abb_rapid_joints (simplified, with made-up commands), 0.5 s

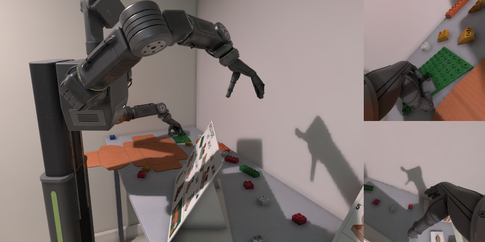R joints 129 34 -114 101 -93 67 -113, 557 -110 408, 0 0 -100, 100 0 0, 81, tips 13 -10 103, 18 89 104, 3 90 105, -11 90 102, -24 88 86. L joints -24 36 46 81 59 -56 -29, 292 637 13, 0 0 -100, -95 -31 0, 18, tips 12 -16 91, 14 -55 93, 6 -38 53, -9 -36 47, -18 -35 43. Torso joints 758. Base. Camera 389 -998 570, -3 96 -27, 100 3 0
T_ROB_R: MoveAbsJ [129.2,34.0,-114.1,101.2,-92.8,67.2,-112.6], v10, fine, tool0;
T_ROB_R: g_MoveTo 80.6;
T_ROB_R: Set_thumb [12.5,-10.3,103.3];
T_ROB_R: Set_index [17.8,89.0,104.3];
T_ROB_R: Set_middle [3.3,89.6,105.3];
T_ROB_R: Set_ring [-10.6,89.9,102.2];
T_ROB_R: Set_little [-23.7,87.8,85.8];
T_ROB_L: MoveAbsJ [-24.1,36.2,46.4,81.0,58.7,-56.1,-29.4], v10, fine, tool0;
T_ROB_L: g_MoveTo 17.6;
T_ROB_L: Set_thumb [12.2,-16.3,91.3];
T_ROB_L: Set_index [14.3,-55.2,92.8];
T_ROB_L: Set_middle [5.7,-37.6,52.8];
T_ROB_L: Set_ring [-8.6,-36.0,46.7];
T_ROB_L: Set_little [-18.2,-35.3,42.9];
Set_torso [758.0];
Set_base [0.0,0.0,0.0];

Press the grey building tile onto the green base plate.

T_ROB_L: MoveAbsJ [-24.4,36.3,46.7,81.6,58.7,-56.6,-28.9], v10, fine, tool0;
T_ROB_L: g_MoveTo 2.9;
T_ROB_L: Set_thumb [12.4,-20.1,89.4];
T_ROB_L: Set_index [16.0,-45.6,88.2];
T_ROB_L: Set_middle [5.7,-37.7,52.8];
T_ROB_L: Set_ring [-8.7,-36.2,46.3];
T_ROB_L: Set_little [-17.6,-34.4,42.9];
Set_base [0.0,-0.2,0.0];
